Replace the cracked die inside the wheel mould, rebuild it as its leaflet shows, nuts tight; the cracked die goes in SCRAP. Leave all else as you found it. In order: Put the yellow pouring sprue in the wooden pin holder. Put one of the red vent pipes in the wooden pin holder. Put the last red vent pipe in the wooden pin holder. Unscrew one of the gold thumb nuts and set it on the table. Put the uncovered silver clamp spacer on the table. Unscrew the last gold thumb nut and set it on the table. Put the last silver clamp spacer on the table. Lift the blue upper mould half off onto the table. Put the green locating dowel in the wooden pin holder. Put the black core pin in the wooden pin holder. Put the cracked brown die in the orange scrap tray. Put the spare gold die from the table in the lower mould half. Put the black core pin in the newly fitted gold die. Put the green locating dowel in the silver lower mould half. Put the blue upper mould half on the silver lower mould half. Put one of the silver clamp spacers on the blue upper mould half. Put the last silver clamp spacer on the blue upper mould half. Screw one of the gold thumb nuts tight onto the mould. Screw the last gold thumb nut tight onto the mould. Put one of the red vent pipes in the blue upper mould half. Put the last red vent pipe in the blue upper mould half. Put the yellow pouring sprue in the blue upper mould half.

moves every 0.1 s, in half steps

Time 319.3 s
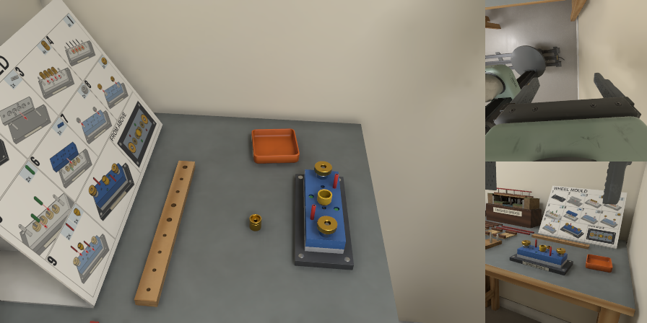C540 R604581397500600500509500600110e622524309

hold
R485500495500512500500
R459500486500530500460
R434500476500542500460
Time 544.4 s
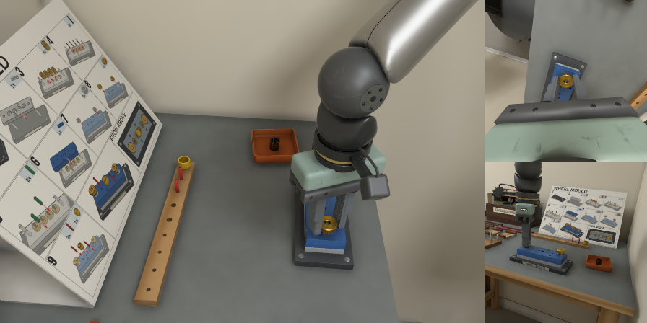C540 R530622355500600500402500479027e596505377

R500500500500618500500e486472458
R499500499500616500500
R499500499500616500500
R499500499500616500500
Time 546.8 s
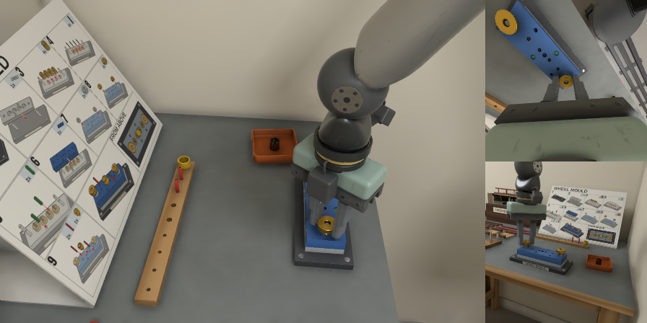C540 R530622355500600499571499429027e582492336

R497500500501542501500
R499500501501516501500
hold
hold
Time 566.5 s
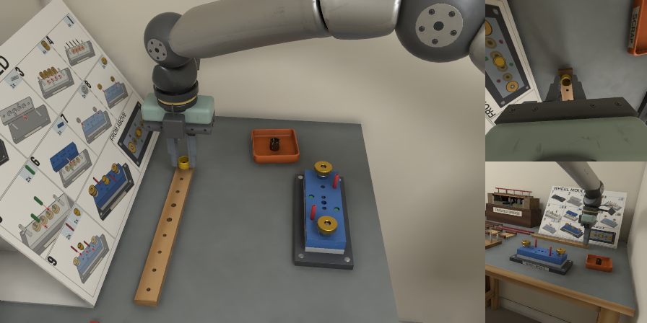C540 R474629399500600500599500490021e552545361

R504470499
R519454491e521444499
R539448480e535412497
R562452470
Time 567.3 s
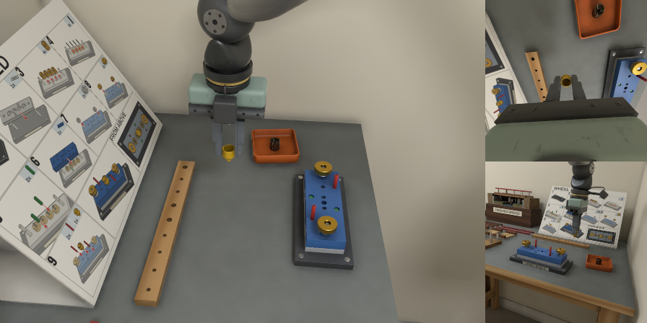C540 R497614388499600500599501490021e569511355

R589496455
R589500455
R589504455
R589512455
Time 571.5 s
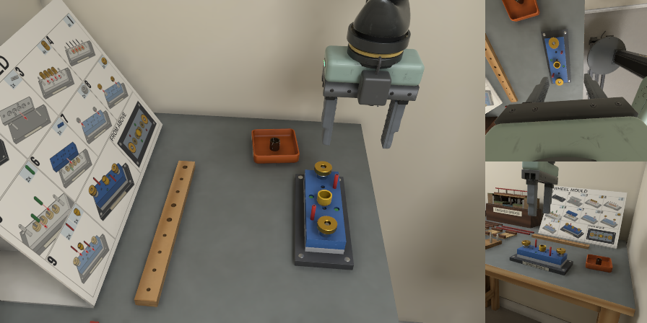C540 R539595369500600500600500491070e603481337

done
